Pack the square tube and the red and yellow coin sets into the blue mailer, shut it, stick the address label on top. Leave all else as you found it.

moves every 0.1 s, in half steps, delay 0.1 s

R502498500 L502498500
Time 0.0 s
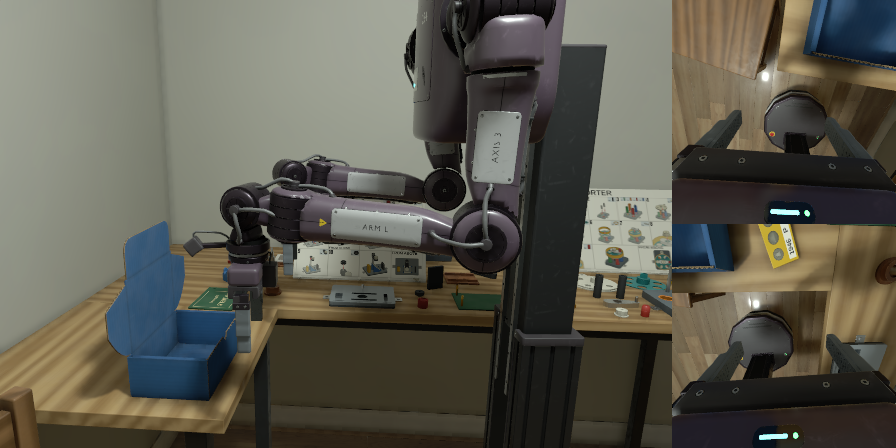C513 R474590522500600500500500600110e562541517 L466592435500600500500500600110e553542413

hold
Re491500494
hold
R500498492499492504468e495500493 L501496494496500507500
R496496472497472514500 L495486485487502522500
R493494458494454519500 L493478478481504533500
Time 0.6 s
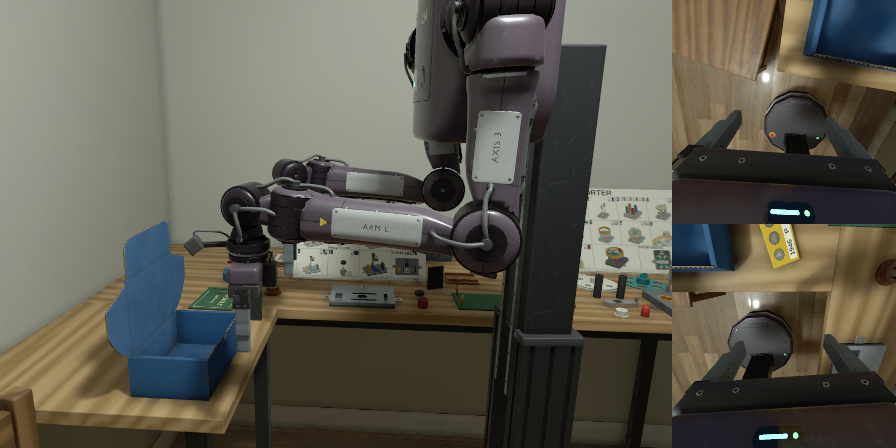C513 R474590521498600499494501600089e562541515 L465591435496600497500503600110e555542407

R493494449493446521500 L493472474479504538500
R491492449493446523500 L491470476479504540500
R490492453493450523500 L490470479479506540500
R491494455491454521500 L492472480480504537500
R493494466494460517500 L496476481483504529500
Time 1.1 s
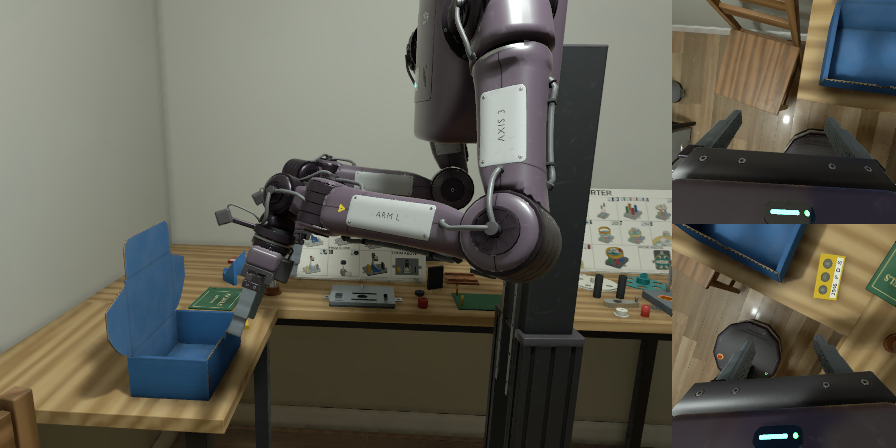C513 R471588507480597487447500585078e566541517 L463583428459589478499524597110e542528370

R497494475495468513500 L500478484487504524500
R501492478495470513500 L505478487487502522500
R500490480495470513500 L505476485487502522500
R501488484495472511500 L506474483487502522500
R503486486495472511500 L506472481487502520500
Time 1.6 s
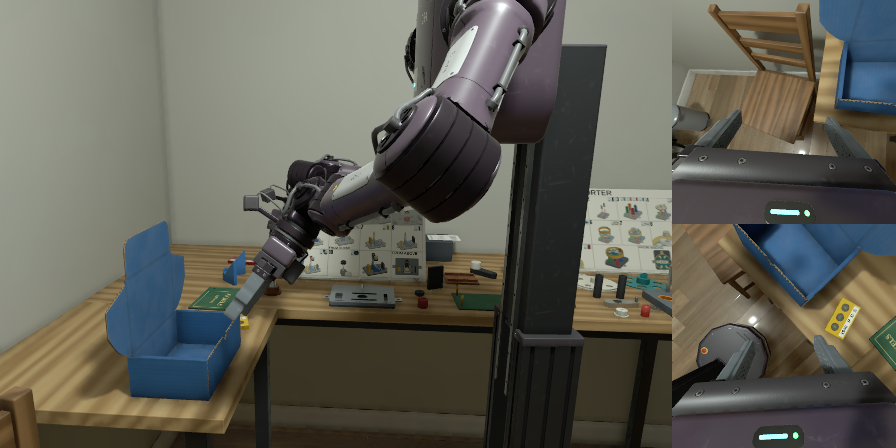C513 R470586500473593475423495564078e566541516 L462577423439573468494536593110e516504359

R503484486495470513500e486500491 L505470479487502520500
R504482491495472513500e480502500 L506472481491508514500
R505480497497474512500e476508546 L507478485496516501500
R507480497498474510500e475508613 L508482490502520492500
R508480500498474510500e478500630 L510480490504520491500
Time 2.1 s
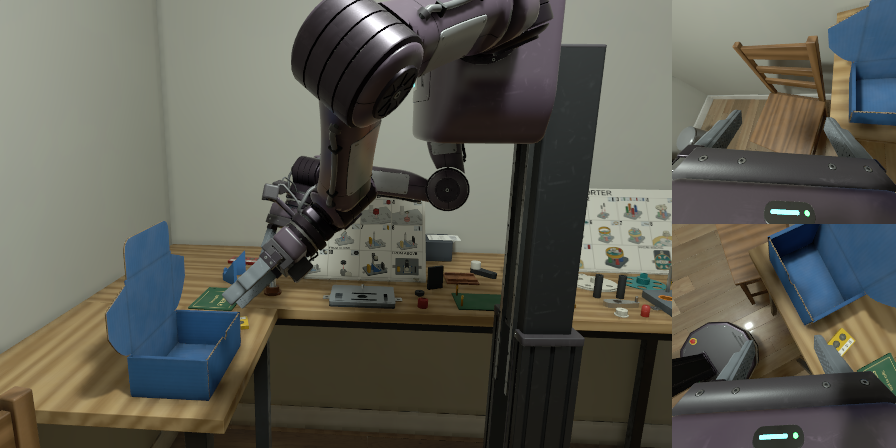C513 R470581497470589465410486541078e562542526 L463570417429564470498541591110e508487356

R510480502503480505500e466488626 L510480492504520491500
R509480504511490496500e437472638 L510484492504518493500
R509482506516496491500e409450646 L508484490503516495500
R510482510520498492500e389428635 L506484491504516493500
R512482511520498492500e377410612 L508486492504516493500
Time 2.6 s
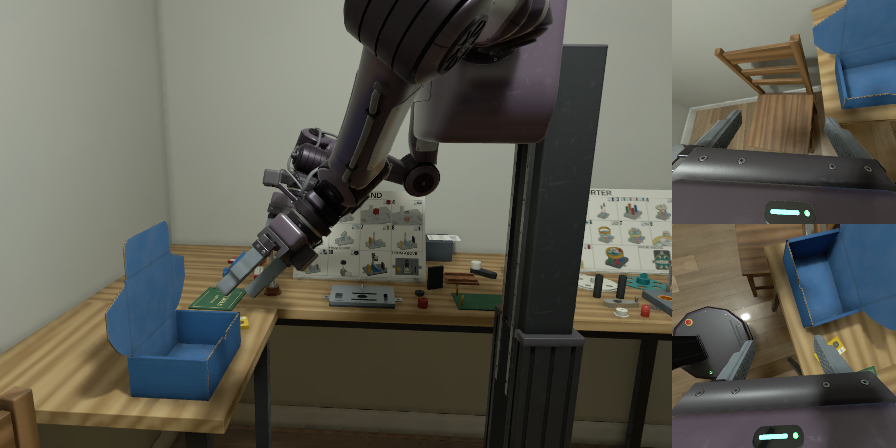C513 R472576498475592470405484528078e544531563 L464565415430570485517537591110e521480346

R515482514519500490500e375400583 L511486488503514495500
R514482519519500490500e385396557 L508482490503514495500
R514482519518500492500e399398533 L510484490504514493500
R514480519518500492500e408400517 L510484490503514495500
R512478519518500492500e416404502 L510484490503514495500
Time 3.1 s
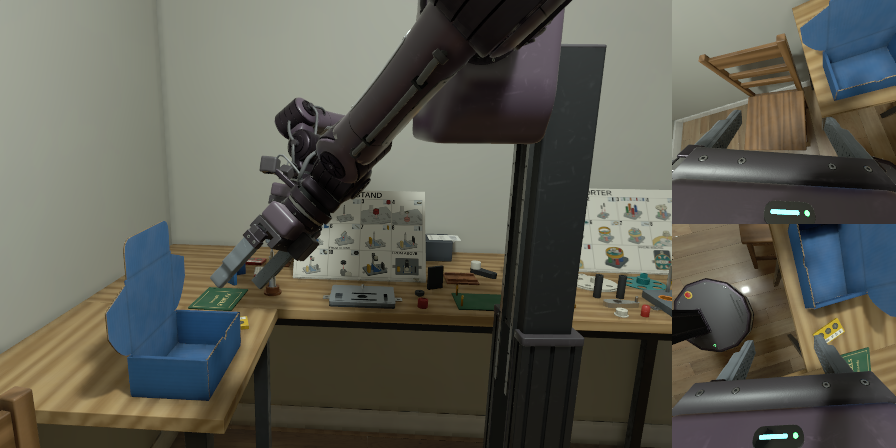C513 R476571502483598488404486524078e514503578 L466561412434575497532532589110e534475340

R512478519516500491500e426406492 L510484490501514494500
R512478519518498492500e432408483 L510484490501514494500
R517470526523498491500e435402471 L511480488504516493500
R520462531525498489500e439390462 L512476484506520491500
R521460535527498488500e447390454 L516474483504520491500
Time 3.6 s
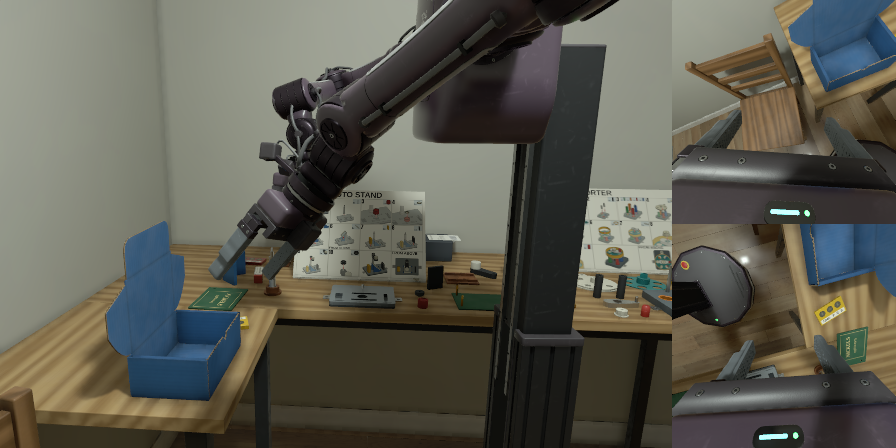C513 R479564508491599506403490522078e496476572 L468556409439579509548527584110e548470338

R524456538529498488500e457390445 L518470481504522491500
R530442552538498484500e463374426 L519460478507530487500
R536424567547496480500e474362404 L525450469508538483500
R541414573552496479500e491366392 L530446464509542479500
R543410573554498479500e506380389 L530444464509544479500
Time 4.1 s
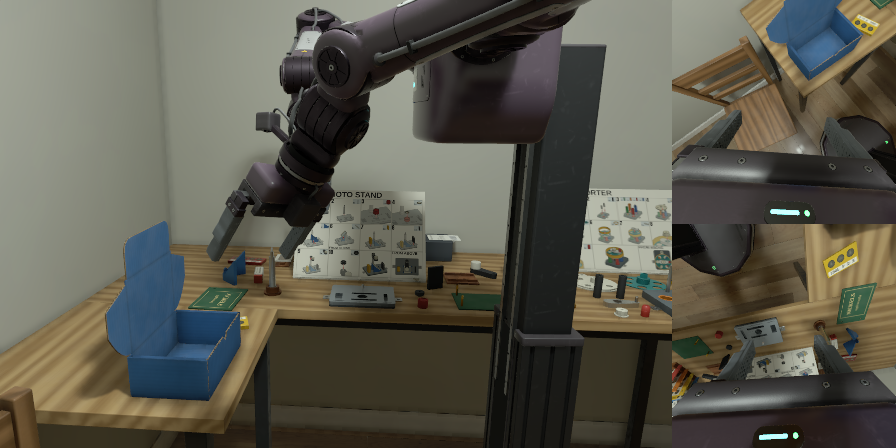C513 R487548523505591541402497517078e488441551 L474545402455584529573515567110e565468338

R538416570550498478500e515406393 L528446465508542481500
R534424561544498479500e520428400 L525452471508536483500
R522454538527498488500e514462434 L513470486504522491500
R509486514510498494500 L504488499501508496500
hold
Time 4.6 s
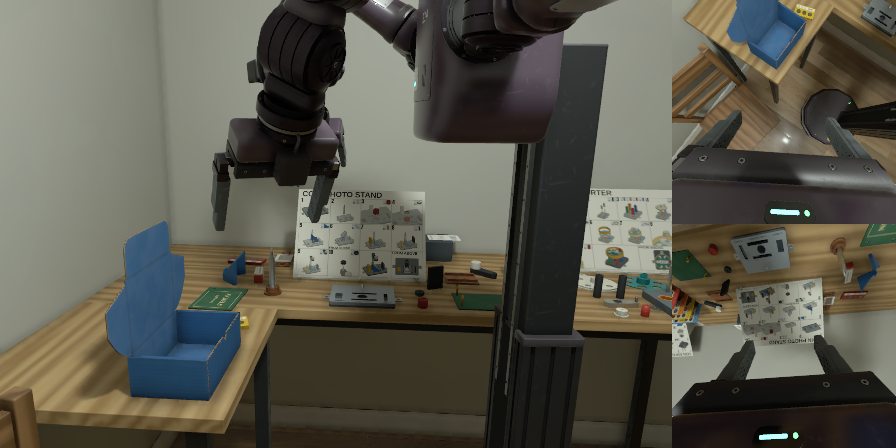C513 R494530537516569571402505517078e493424533 L480534393478586545590501543110e565468338

L501498504500500500500
R504500501
hold
hold
R504500501
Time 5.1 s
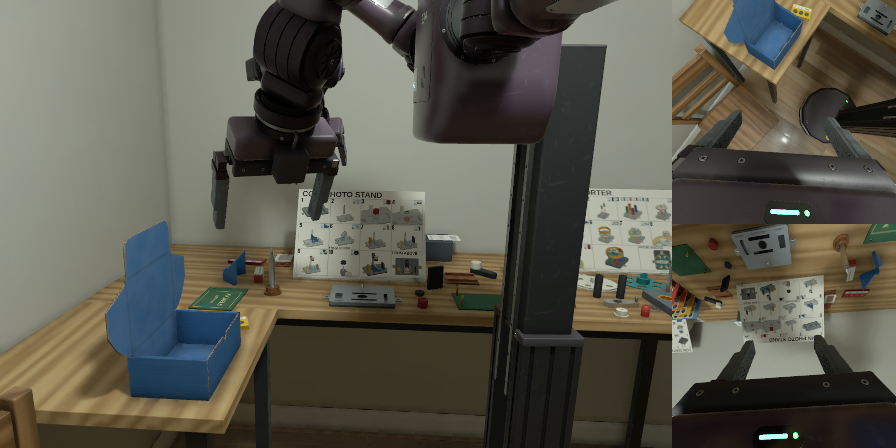C513 R495530537517568571402507517078e493424532 L480534394479586545590500543110e565468338

R505500503 L503498503
hold
hold
L503498503
hold
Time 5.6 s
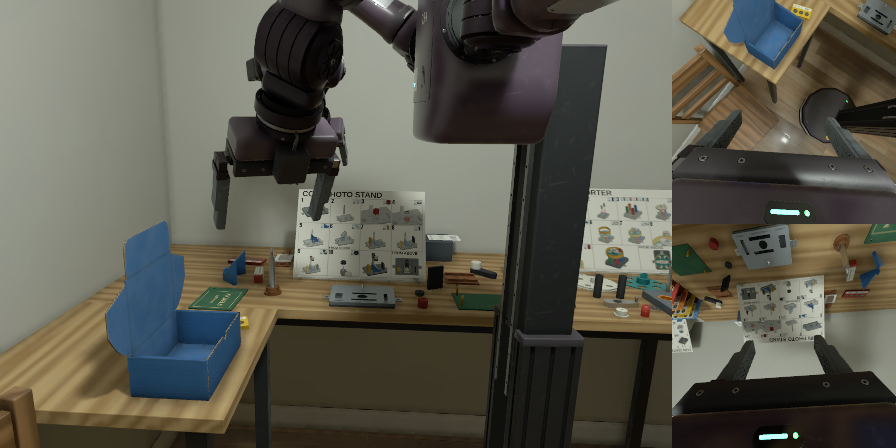C513 R495530537516568571402507516078e493424532 L480534394479587545590500543110e565468338

R493506513499504504500e502494500
R475518540495512513500e512484509
R455528564491520523500e512494548
R442536579486524528500e506532612
R441542592485526530500e512564652
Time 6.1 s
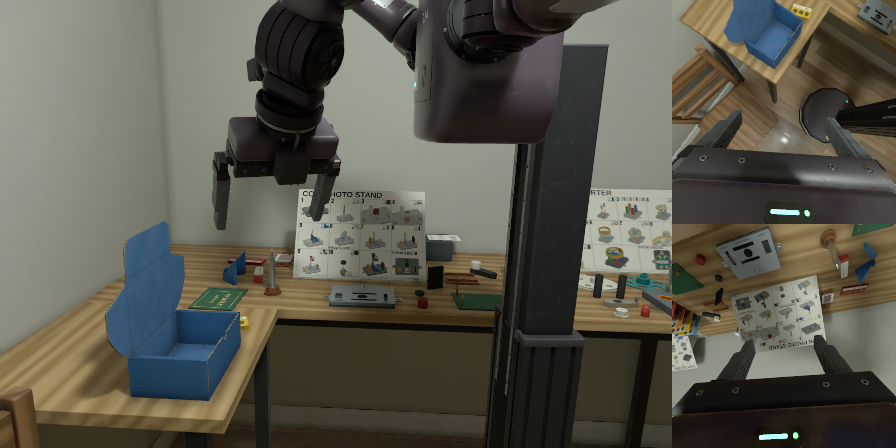C513 R486535549515575565405494530078e495425545 L480534393479586546590500543110e565468338

R444544605485530532500e534574655
R450542608485534533500e559570644
R458538608484534535500e577568627
R464536607482534535500e585564607
R466532607482534535500e593560590
